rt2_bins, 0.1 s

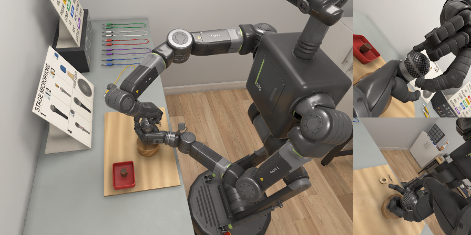R 480 -75 176, 0 1 -100, -89 -45 0, 65, tips 15 7 124, 24 86 125, 6 87 126, -10 41 65, -22 39 60. L 514 -129 127, 50 -86 8, -87 -50 0, 11, tips 15 -16 124, 18 -45 86, 5 -38 71, -10 -34 65, -20 -32 63. Base. Camera 525 588 951, -16 -65 -74, -98 18 5

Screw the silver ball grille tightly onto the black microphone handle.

0 128 128 128 128 128 171 83 128 128 128 128 128 128 128 128 128 128 127 129 128 128 128 128 128 128 128 128 128 223 128 128 128 128 128 128 128 128 128 128 128 128 128 128 128 128 128 128
